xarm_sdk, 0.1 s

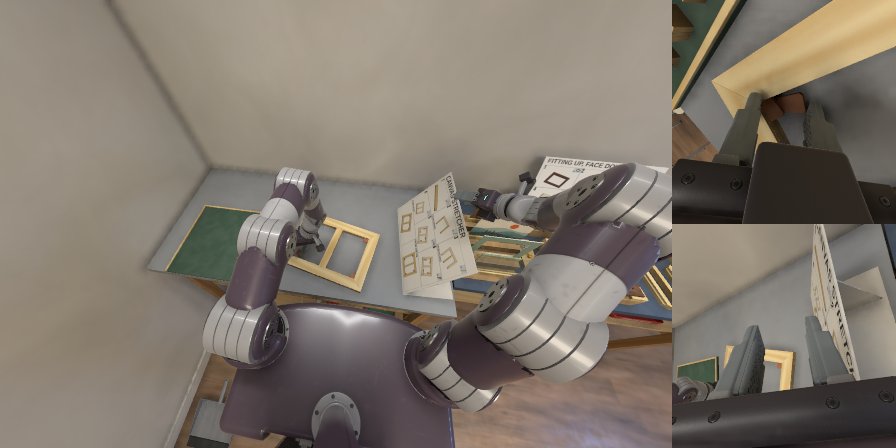R 525 -317 347, 69 39 -62, 4 -87 -50, 40. L 423 234 24, -25 35 -90, 52 -74 -43, 42. Base. Camera 13 9 882, 55 9 -83, 15 -99 0
right.set_servo_cartesian([524.9, -316.9, 347.1, -141.0, -37.5, -23.6])
right.set_gripper_position(360)
left.set_servo_cartesian([423.1, 233.9, 24.4, -154.7, -0.1, 35.3])
left.set_gripper_position(382)
base.move(0.0, 0.0, 0.0)

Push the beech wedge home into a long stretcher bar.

right.set_servo_cartesian([524.8, -317.0, 347.2, -141.1, -37.5, -23.5])
left.set_servo_cartesian([420.0, 240.5, 23.7, -154.5, -0.3, 35.2])
